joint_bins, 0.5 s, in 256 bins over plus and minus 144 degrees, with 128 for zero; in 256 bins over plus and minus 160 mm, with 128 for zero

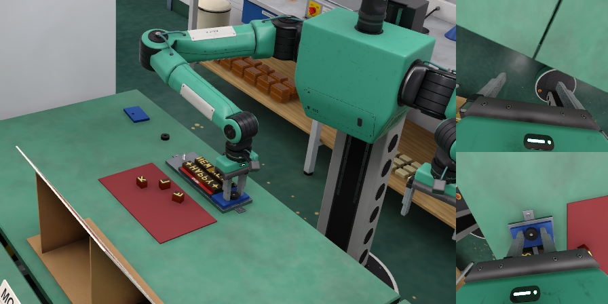R joints 87 35 -103 118 -99 78 9, 469 -103 38, 0 1 -100, 97 -25 -1, 36. L joints 113 78 -101 116 -80 98 -141, 468 424 233, 0 0 -100, 0 -100 0, 110. Torso joints 587. Base. Camera 1672 721 1055, -70 -50 -52, -62 78 9

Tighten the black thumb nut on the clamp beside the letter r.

130 127 125 128 129 126 71 83 128 128 128 128 128 128 128 255 131 128 128 128
